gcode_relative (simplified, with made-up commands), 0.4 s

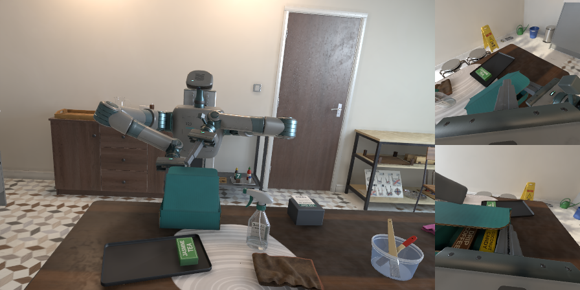R 666 -120 123, 90 -3 -44, -5 -100 -3, 2. L 627 -40 232, 68 -43 -59, -54 -84 0, 0. Base. Camera 1803 -10 617, -96 7 -25, 6 100 7

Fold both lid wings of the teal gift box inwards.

T1 G91 G1 X-0.3 Y-0.2 Z-0.5 A-0.3 B0.0 C0.1 S23.8
T2 G91 G1 X-1.1 Y-13.9 Z-20.3 A0.0 B0.0 C0.0 S0.4
